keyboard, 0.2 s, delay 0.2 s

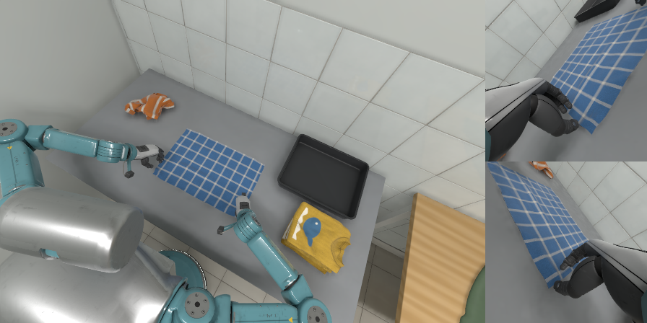R 54 881 247, 0 100 0, 3 0 100, 36, tips 15 27 124, 21 66 125, 4 91 125. L -309 852 440, 0 100 0, -70 0 -71, 25, tips 15 -27 124, 21 -66 125, 4 -67 125. Base. Camera 1692, 6 88 47, 100 -7 0

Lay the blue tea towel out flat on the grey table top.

R> a7 r11 w6 q3 x9 middle 0 -6 0 L> a1 r8 w8 e3 x10 thumb 0 -2 -1 index 0 1 0 middle 0 1 0
